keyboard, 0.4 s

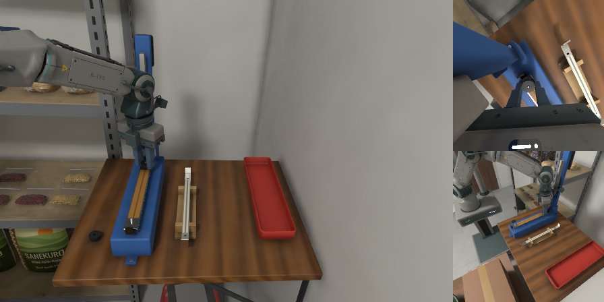R -190 487 706, 2 100 4, 92 0 -40, 26. Base. Camera 575, 4 53 85, 100 -7 0

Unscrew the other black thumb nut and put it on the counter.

> d3 q47 x8
